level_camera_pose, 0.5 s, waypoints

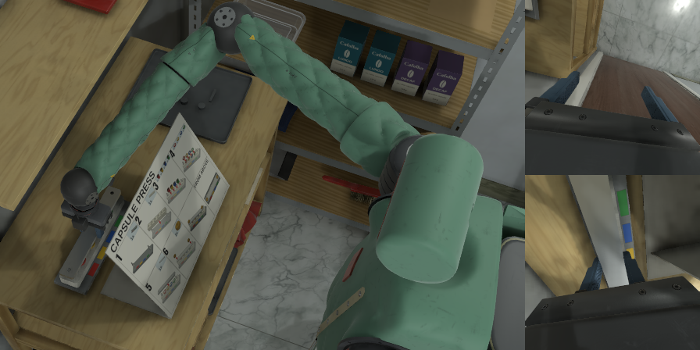R -285 1560 812, 1 100 0, 94 -1 -33, 37. L -487 1428 485, 0 100 0, -27 0 -96, 110. Base. Camera 1635, 8 84 54, 100 -10 0
R429890453501600500594499467037 L378857371500600500473500404110 B500500500

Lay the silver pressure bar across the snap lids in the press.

R429891453501600500594500467000
